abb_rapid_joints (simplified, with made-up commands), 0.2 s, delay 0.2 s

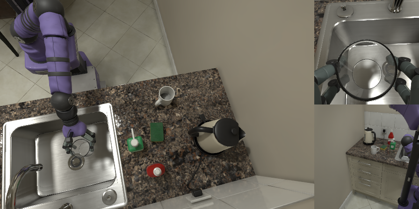R joints -64 45 -61 96 55 26 74, 685 202 218, 65 -2 -76, -3 -100 0, 65, tips 19 -40 146, 18 41 146, -18 40 146, -18 -39 146. Torso joints 492. Camera 795 459 1060, -27 13 -95, 22 97 7
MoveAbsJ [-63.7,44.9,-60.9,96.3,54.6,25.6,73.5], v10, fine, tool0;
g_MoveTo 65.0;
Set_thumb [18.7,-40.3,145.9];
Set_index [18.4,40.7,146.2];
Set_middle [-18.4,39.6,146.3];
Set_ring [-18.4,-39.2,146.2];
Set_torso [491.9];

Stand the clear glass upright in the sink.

MoveAbsJ [-54.7,50.2,-48.9,95.8,61.7,15.2,68.3], v300, fine, tool0;
g_MoveTo 50.0;
Set_thumb [18.6,-17.2,141.4];
Set_index [18.4,5.9,137.4];
Set_middle [-18.4,4.9,136.7];
Set_ring [-18.4,-5.8,137.5];
